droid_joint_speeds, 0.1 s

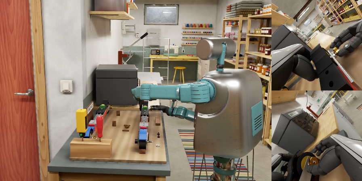R joints 14 9 -22 102 -41 -33 148, 602 -140 947, 81 58 0, 57 -80 -18, 41, tips 13 16 125, 24 72 126, 6 72 126. L joints 91 4 -101 49 113 -22 -25, 661 -81 950, 20 -28 -94, -54 77 -34, 6, tips 16 -33 124, 16 -63 125, 6 -45 63. Torso joints 303. Base. Camera -526 1469 1495, 61 -76 -21, -78 -63 1

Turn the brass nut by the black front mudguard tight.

[0.08, 0.10, 0.03, 0.00, 0.18, -0.01, -0.06, 0.59, 0.008, 0.027, 0.002, 0.000, 0.000, 0.000, 0.000, 0.000, 0.000, 0.00, 0.00, 0.00, 0.00, 0.00, 0.00, 0.01, 1.00, 0.000, 0.000, 0.000, 0.000, 0.000, 0.000, 0.000, 0.000, 0.000, 0.000, 0.000, 0.000, 0.00]
